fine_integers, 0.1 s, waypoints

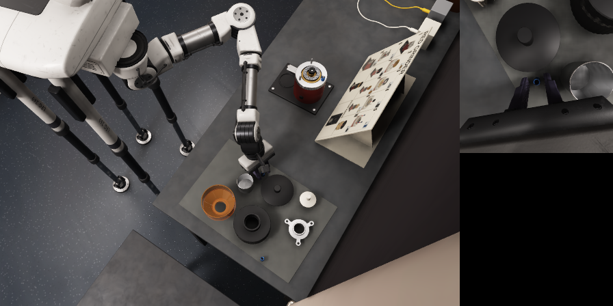R 682 -104 23, 26 -17 -95, -52 -85 0, 28. Base. Camera 834 -534 1324, -20 33 -92, 94 34 -8
68229,-10444,2346,29034,-8195,4624,2849,0,0,0

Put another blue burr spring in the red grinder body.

68215,-10457,2389,29078,-8075,4638,49,-101,1,0
